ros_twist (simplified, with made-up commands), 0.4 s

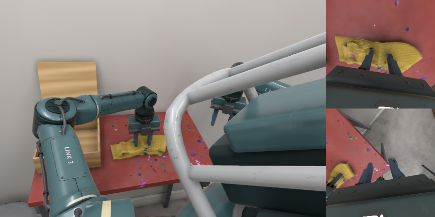R 492 -179 130, 1 0 -100, -40 -92 -1, 45. L 521 103 22, 0 -1 -100, 8 -100 1, 40. Base. Camera -80 198 631, 79 -21 -58, -18 -98 11

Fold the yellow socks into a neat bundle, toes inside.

right_twist: {linear: {x: 0.000, y: 0.000, z: 0.000}, angular: {x: 0.00, y: 0.00, z: 0.00}}
right_gripper: {position: 0.045}
left_twist: {linear: {x: 0.000, y: -0.024, z: 0.001}, angular: {x: 0.02, y: -0.01, z: -0.01}}
left_gripper: {position: 0.020}
cmd_vel: {linear: {x: 0.000, y: 0.000}, angular: {z: 0.000}}
